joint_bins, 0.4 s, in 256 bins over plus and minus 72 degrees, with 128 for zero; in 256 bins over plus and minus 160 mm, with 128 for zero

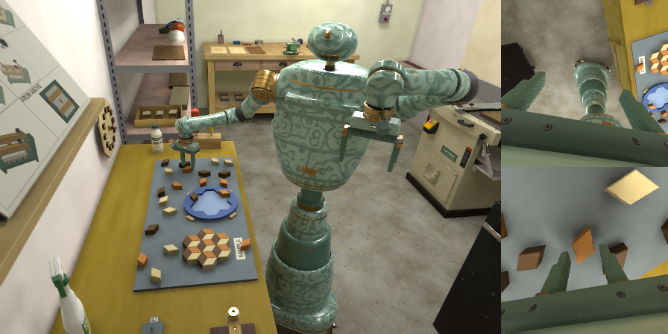R joints -40 27 55 97 82 -107 -8, 61 -613 55, 0 0 -100, -1 -100 0, 43. L joints 129 32 -109 80 161 -120 86, 481 200 502, 0 0 -100, 0 -100 0, 110. Torso joints 481. Base. Camera 1299 205 935, -80 -31 -52, -39 92 4

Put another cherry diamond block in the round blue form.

129 127 127 126 125 131 126 54 128 128 128 128 128 128 128 255 128 128 128 128
